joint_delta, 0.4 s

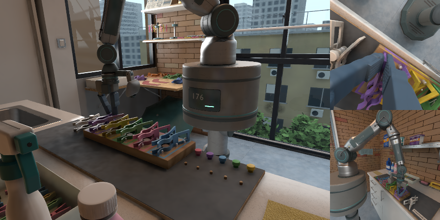R joints 40 48 117 1 16 -58, 390 -296 68, 0 1 -100, -29 96 1, 4. Torso joints 411. Base. Camera 967 414 347, -76 -58 -28, -60 80 -3

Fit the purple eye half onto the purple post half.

R500501498502501499515 B500500500
